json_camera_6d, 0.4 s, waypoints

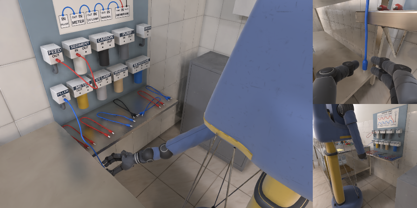R -288 361 1201, -94 30 15, -4 -55 84, 29, tips 0 -26 177, 15 24 178, -15 26 178. Base. Camera 1644, 4 -82 -57
{"arm": {"position": [-0.288, 0.361, 1.201], "rotation": [-0.329, -0.784, -0.526, -0.038, -0.546, 0.837], "gripper": 0.029, "thumb": [0.000, -0.026, 0.177], "index": [0.015, 0.024, 0.178], "middle": [-0.015, 0.026, 0.178]}, "base": [0.000, 0.000, 0.000]}

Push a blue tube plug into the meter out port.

{"arm": {"position": [-0.296, 0.364, 1.202], "rotation": [-0.332, -0.784, -0.525, -0.037, -0.545, 0.837], "gripper": 0.015, "thumb": [0.000, -0.019, 0.176], "index": [0.015, 0.017, 0.178], "middle": [-0.015, 0.018, 0.178]}, "base": [0.000, 0.000, 0.000]}
